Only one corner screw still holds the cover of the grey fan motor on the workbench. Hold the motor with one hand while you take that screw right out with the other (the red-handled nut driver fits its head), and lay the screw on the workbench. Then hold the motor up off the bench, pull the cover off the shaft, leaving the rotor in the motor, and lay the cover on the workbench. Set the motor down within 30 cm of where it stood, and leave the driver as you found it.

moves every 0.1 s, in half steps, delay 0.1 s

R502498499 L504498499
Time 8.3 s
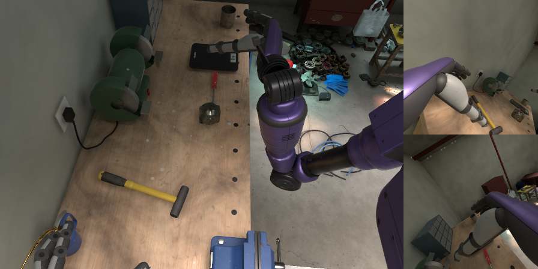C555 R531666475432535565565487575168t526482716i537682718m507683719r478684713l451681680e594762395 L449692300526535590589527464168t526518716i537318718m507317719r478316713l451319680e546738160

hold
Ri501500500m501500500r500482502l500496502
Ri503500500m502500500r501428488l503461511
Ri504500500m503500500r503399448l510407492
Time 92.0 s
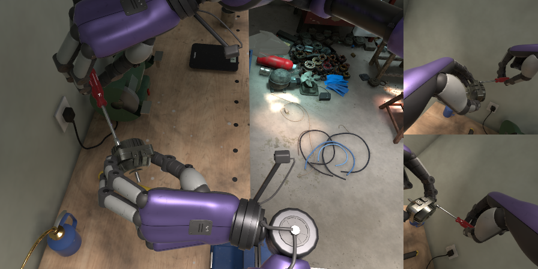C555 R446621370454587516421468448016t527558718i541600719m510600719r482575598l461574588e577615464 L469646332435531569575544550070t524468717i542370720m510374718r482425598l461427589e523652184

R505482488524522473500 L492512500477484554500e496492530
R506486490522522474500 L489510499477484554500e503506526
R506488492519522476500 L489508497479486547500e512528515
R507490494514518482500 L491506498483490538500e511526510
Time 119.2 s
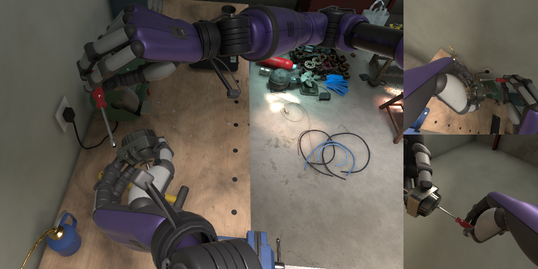C555 R447625373416552483458419460016t526558718i541599719m511600719r482575598l461574588e614652472 L474639332495535594581447524070t524467718i542369720m511373719r482425598l461427589e524651168

R498484492514502474500e432438499 L508510506482488540500
R497482490514502476500e426458486 L506510507482488540500
R499482488516502475500e413478469 L503512505480486542500t507451487
R497480488518504475500e405478461 L504512507479486547500
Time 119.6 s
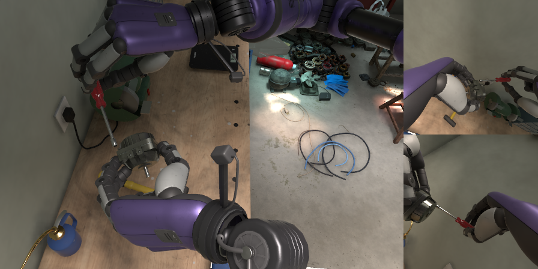C555 R446624372426567491444432454016t526558718i541599719m511600719r482575598l461574588e606643473 L473642333476542588590475536070t524467718i542369720m511373719r482425598l461427589e523650172

R496478486520506474500 L502512506478486549500
R498478486520508474500 L501514504478484549500e494494533
R500478485522510474500 L499514502478484551500e495492535
R501478487524514473500 L497514503477484554500e496492538
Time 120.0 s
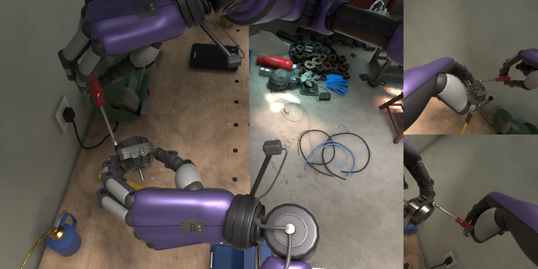C555 R446622371442581505429452449016t526558718i541599719m511600719r482575598l461574588e588634467 L471645333450541576587517547070t524468718i542369720m511373719r482425598l461427589e522648179

R503478487524516473500 L493514504475482554500e496494538
R504482484523518471500 L492516500475482554500e496492540
R507484488522522474500 L489512499477484554500e504512532
R508484490522524474500 L489508499477484554500e520548520
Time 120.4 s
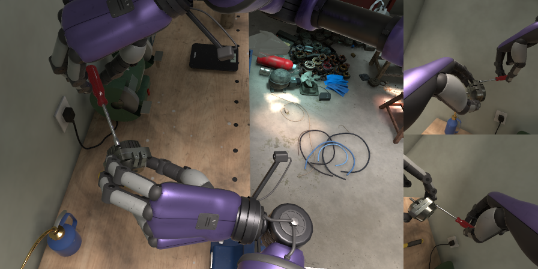C555 R447620370465590528413481454016t526558718i541599719m511600719r482575598l461574588e563618451 L467647332424525560559563550070t525468718i542369719m511373719r482425598l461427589e521647190

R508486492519522478500 L491508498479486547500e528564511
R507488494514518484500 L495506497485490537500
R506494498508510490500 L499502496493496520500t507450487
L502496499
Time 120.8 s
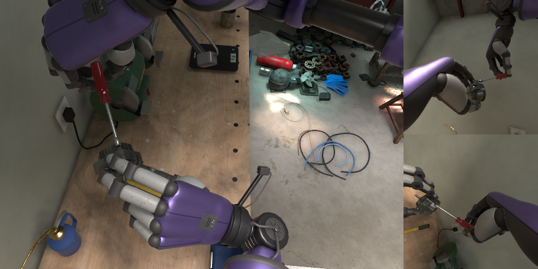C555 R449618370482590540407497465016t526558718i541599719m511600719r482575598l461574588e554610442 L465648331414509551535582544070t525468718i542369719m511373719r482425598l461427589e524654193

hold
hold
hold
R503498497499500502500
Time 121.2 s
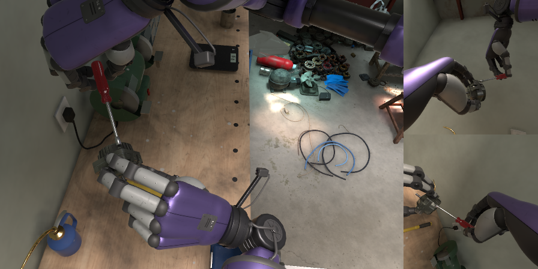C555 R449618370483590541406498465016t526558718i541599719m511600719r482575598l461574588e553609441 L464648331415509551536582544070t525468718i542369719m511374719r482425598l461427589e524654192

hold
hold
L504494499
hold
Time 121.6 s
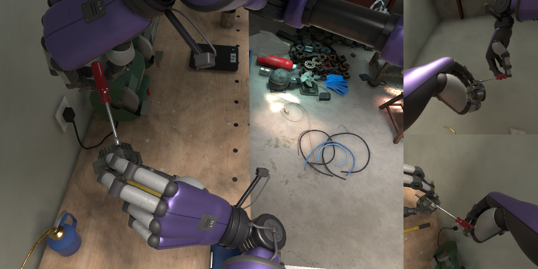C555 R449618370482590540406497465016t526558718i541599719m511600719r482575598l461574588e553610441 L464648331415509551536582544070t525468718i542369719m511374719r482425598l461427589e524654192

R504496499
L504496501
R505496497
R506496492499498498500 L504496501501498502500
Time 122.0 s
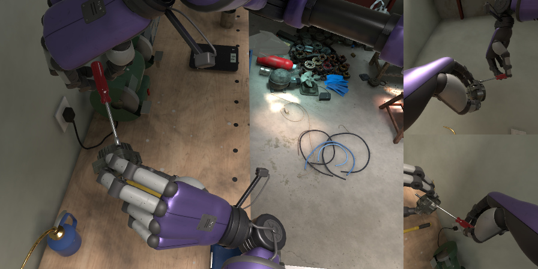C555 R449618370482590540406497465016t526558718i541599719m511600719r482575598l461574588e553610441 L464648331415509551536582544070t525468718i542369719m511374719r482425598l461427589e524654192

R507496488
R507496488499498502500
R506500492
R505506497499498504500
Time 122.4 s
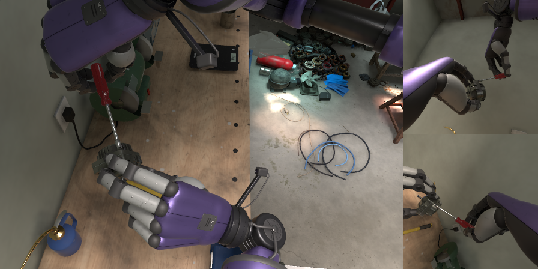C555 R450618368481590540407496464016t526558718i541599719m511600719r482575598l461574588e553610440 L464648331414509550535582545070t525468718i542369719m511374719r482425598l461427589e524655193

R504510499497498505500
R502510499 L503494503500500500500
R502510499494496502500 L503494503
R501510502488494501500i496475489m499481490
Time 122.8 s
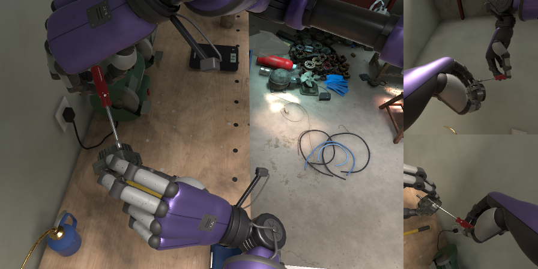C555 R449620369478590538407493463016t526558718i541599719m511600720r482575598l461574588e554612442 L464648331414509550535582545070t525468718i542369719m510374719r482425598l461427589e524655193

R499514504482492501500
R498518509479492499500
R500520506480492501500
R502514501483492505500
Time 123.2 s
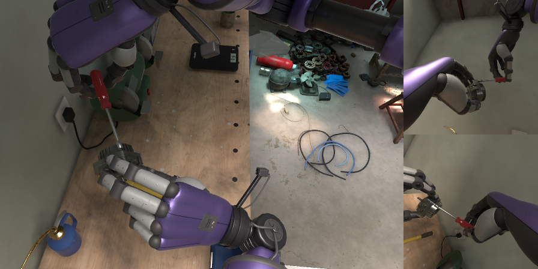C555 R448623370477594525410489459015t527558718i542599719m511600719r482575598l461574588e559617447 L465648331414509550535582545070t525468718i542370719m510374719r482425598l461427589e524655193

R508506498488494509500 L503492503503502495500
R512502497491494515500 L507490504506504484500
R514500496491494519500 L510488506511508472500
R516502498488492526500 L514484507518514458500e503508479
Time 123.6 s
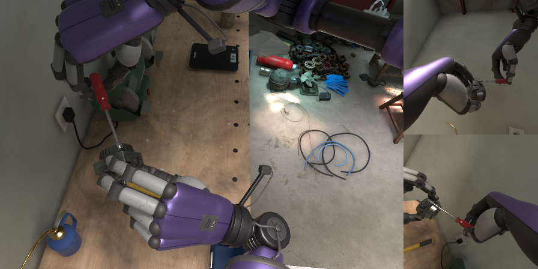C555 R447625370468593516413478456015t527558718i542599719m511600719r482575598l461574588e566624453 L465648331416514553542577547070t525468718i542370719m510374719r482425598l461427589e525656192

R516502500487490528500 L514482507522516449500e503508472
R516506500485490531500 L514480505523516446500e503508472
R515504500483490531500 L514478505523516446500e505510474
R515508500483488531500 L513480503523516446500e505508472
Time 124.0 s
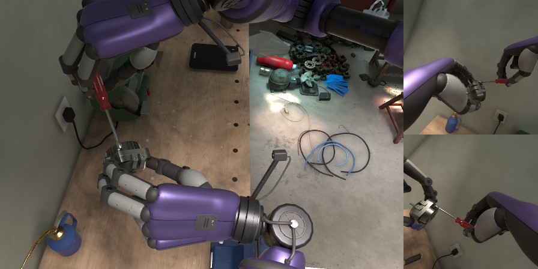C555 R448624370447585506423455454015t526558718i542598719m511600719r482575598l461574588e581633462 L468647332432534565572546551070t525468718i542369719m510374719r482425598l461427589e526658187

R513508501485488531500 L511478501524518448500e503502472
R513508501485490529500 L511476501524518450500e503504470
R513510501485490529500t509545482i494476490 L508476500524516450500e504504474
R513510501485490531500e555550504 L506474498524518448500e504504474
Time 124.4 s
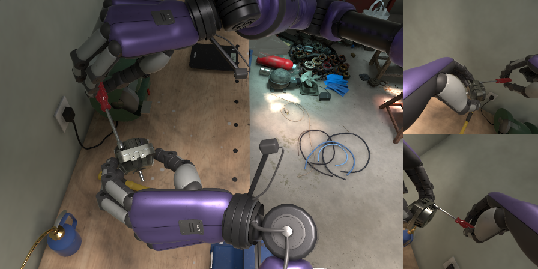C555 R448625370428568491442432455015t526558718i542598719m511600719r482575598l461574588e603646471 L472645333461544581589498545070t525468718i542369719m510373719r482425598l461427589e527661181

R511510503483490531500e549548499 L503474497524518448500e504502474
R511510501483492531500e539554492 L503476497524518450500e505504478
R508512500485492531500e529570476 L501476496524518450500t508450487i497528494e506506482
R510514497487492530500e518590458 L498478494524518450500e507510486
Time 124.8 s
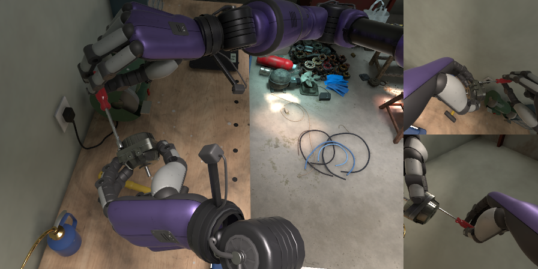C555 R449625371416550480460418459016t526558718i541599719m511600719r482575598l461574588e614652472 L474642333485541590586460532070t525468718i542369719m510373719r482425598l461427589e528661178

R508514498485492529500e511608439 L496476493526518450500e508510490
R508514498485492529500e505616424 L494480493526516450500e505510495
R506514498485492531500 L492480494526516450500e497490482
R504514499485492531500 L492482494526518450500e494488485
